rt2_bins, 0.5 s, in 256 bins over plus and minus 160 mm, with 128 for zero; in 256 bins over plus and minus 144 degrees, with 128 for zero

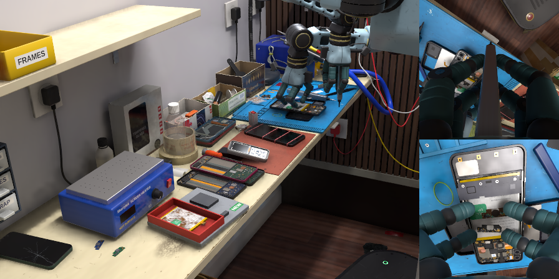R 435 -13 18, 8 1 -100, 11 -99 0, 28, tips 19 -22 109, 19 22 109, -19 22 109, -19 -22 109. L 310 -37 97, 7 4 -100, -75 66 -3, 7, tips 19 13 131, 19 -10 131, -19 -5 130, -19 5 130. Base. Camera -528 1255 645, 66 -62 -42, -70 -71 -5

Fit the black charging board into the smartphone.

0 127 127 127 128 128 128 191 128 128 128 128 128 128 128 128 128 128 128 128 128 128 128 128 128 128 255 128 128 128 128 128 128 128 128 128 128 128 128 128 128 128
